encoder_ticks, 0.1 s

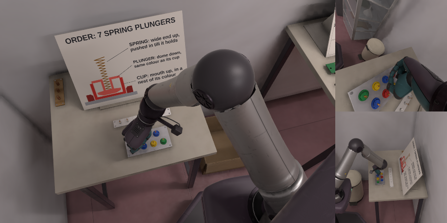R joints -45 42 -6 105 -123 -44 41, 328 349 32, 13 0 -99, -65 75 -9, 0, tips 17 38 106, 19 52 109, 7 44 70, -10 41 62, -21 40 56. Torso joints 647. Base. Camera -7 271 898, 47 -3 -88, -10 -100 -2
1540,2524,1981,3246,651,1546,2516,0,17,38,106,19,52,109,7,44,70,-10,41,62,-21,40,56,647,0,0,2048

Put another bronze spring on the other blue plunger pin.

1539,2527,1982,3244,653,1548,2515,0,17,39,106,19,51,108,6,43,70,-10,41,62,-21,40,57,647,0,0,2048
